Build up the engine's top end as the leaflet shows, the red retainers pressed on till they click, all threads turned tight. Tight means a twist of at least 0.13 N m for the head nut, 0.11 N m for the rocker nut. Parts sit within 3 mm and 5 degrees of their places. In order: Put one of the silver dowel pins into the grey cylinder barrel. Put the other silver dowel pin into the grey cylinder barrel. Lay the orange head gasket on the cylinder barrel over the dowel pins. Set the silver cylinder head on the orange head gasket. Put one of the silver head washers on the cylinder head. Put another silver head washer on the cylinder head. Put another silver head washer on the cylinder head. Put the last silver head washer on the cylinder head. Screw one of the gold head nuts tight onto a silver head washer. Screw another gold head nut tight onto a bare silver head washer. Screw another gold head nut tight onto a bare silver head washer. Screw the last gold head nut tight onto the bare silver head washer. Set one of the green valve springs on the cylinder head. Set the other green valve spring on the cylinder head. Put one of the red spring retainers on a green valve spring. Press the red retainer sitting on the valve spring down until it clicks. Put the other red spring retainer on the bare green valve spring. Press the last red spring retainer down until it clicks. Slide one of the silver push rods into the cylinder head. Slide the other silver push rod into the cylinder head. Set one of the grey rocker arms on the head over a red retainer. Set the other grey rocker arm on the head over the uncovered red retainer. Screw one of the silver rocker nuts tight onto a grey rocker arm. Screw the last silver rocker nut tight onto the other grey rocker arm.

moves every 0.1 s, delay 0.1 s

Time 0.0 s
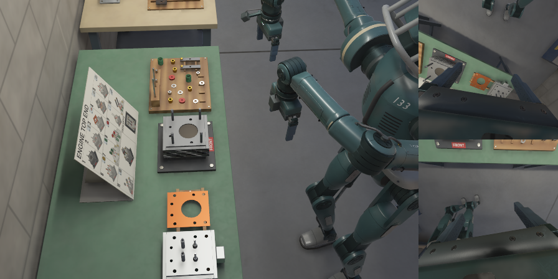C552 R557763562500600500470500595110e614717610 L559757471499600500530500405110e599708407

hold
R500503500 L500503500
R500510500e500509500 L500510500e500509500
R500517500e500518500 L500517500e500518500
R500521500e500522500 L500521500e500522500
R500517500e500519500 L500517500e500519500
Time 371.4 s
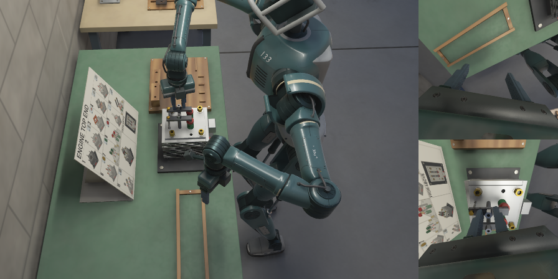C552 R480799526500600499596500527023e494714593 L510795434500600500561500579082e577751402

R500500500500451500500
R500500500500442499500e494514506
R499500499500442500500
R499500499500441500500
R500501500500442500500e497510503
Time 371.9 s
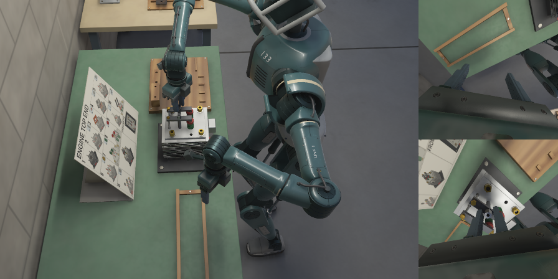C552 R480799525501600499539501592023e491722596 L510795434500600500561500579082e577750402

R500500500500442500500
R501500499500442500500
R501500499500441500500e497510501
R500501500501441500500
R500500500501442501500
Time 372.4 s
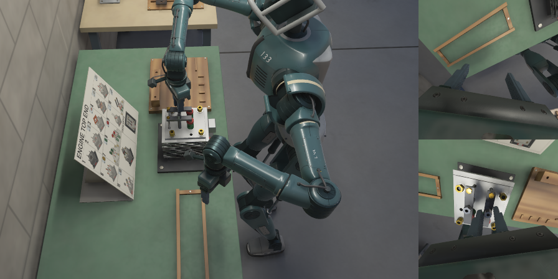C552 R480799525501600499437502578023e490727597 L510795434500600500561500579082e577751402

R501500499500440500500e498508502
R501500500500441500500
R500500500500441500500
R501500500500442500500e499506502
R500500500500441500500
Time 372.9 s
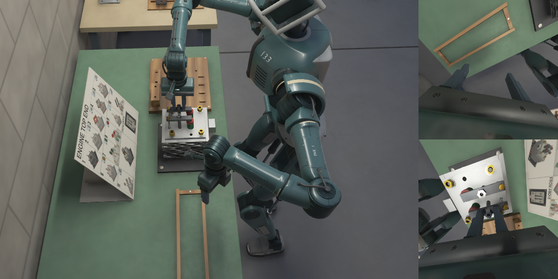C552 R480799525501600499402501480023e489731598 L510795434500600500561500579082e577751402

R500500500500440500500
R500500501500442500500e499506501
R501500501500441500500
R501500500500441501500
R500501500500441501500e499505500
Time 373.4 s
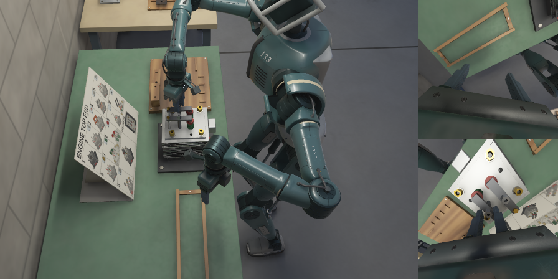C552 R480799525501600499474500404023e488735599 L510795434500600500561500579082e577751402

R500500500500442500500
R500500501500441500500e500502502
R500500501500445500492
R500500500500465500500
R500500500500488500500
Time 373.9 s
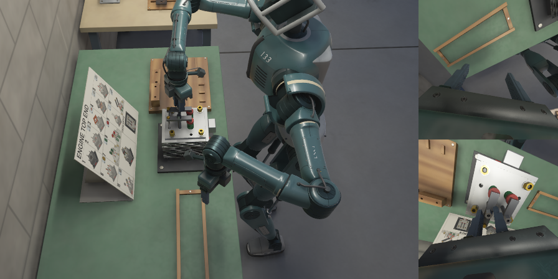C552 R480799525501600499569499427016e488737600 L510795434500600500561500579082e577751402

R500500500500498500493
hold
hold
R500500500500504500500
R500500499500524500494
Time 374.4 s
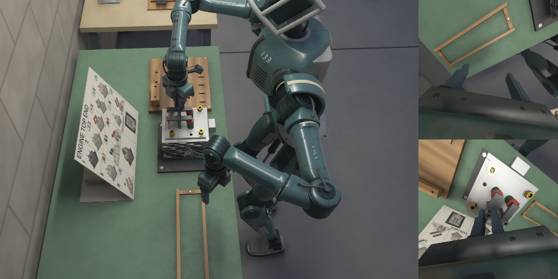C552 R480799526501600499571499430013e488737600 L510795434500600500561500579082e577751402

R500500499500546500500e500496497
R500500499500556500500
R500500499500559500500e501493499
R499500500500559500500
R499500500500559500500e501493499
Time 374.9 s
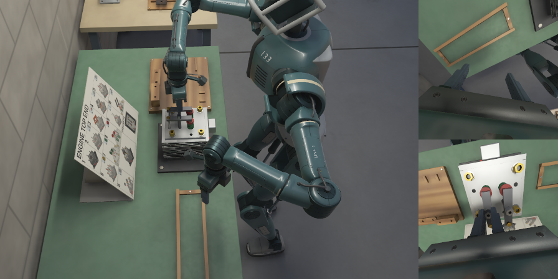C552 R480799525501600499491499400013e488735599 L510795434500600500561500579082e577751402

R499500500500559500500
R499500500500559500500
R499500501500559500500e501494498
R499500501500559500500
R499500501500559500500e502491499
